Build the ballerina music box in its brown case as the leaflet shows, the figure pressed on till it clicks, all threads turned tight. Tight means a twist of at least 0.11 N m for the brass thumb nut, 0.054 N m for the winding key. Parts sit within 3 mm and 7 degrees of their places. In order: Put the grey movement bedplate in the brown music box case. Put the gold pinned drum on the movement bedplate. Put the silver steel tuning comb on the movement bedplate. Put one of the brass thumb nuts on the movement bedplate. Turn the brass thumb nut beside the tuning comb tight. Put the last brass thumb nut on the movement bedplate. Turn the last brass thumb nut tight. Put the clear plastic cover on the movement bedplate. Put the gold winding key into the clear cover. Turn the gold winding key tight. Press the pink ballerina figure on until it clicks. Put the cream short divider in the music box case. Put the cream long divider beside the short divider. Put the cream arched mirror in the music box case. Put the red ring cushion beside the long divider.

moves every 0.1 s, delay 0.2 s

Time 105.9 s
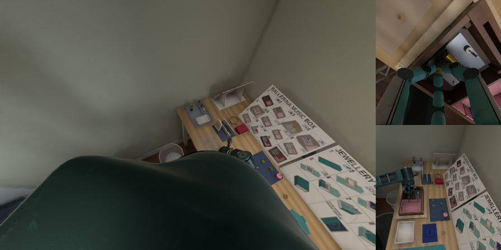C561 R553697297500600500566500424012t500486653i513507653m488507653e510647249

Rt500516491i481489486m521488485
Rt500514492i480489486m521488485
Rt500515491i479488484m522487483
Rm523487483
Rt500516490i477487483m524486482
Rt500517490i477487482m524486481
hold
R500502501500511500500
R500502500500528500500
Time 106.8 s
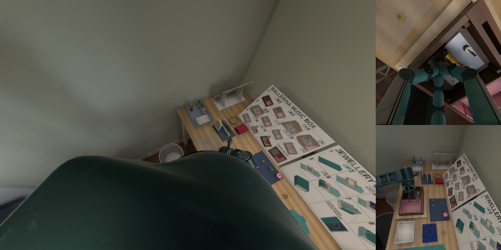C561 R553696297500600500565500424002t500492650i509505650m492505651e510647249

R500502500500539500500
R500502500500543499500
R500502500500544499500
R500502500500545500500
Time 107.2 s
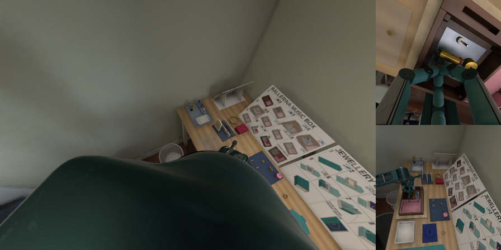C561 R553696297499600500531500405002t500492650i509505650m492505651e505647246

R500502500500545500500
R500502500500545500500
R500502501500533499500
R501502501500517499500
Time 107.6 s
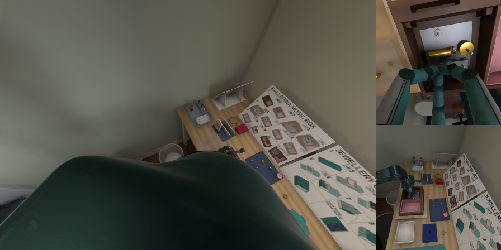C561 R553696297499600500469500405002t500492650i509505650m492505651e498646240

hold
hold
Rt500517489
R501500500t500514491i480488485m521488484
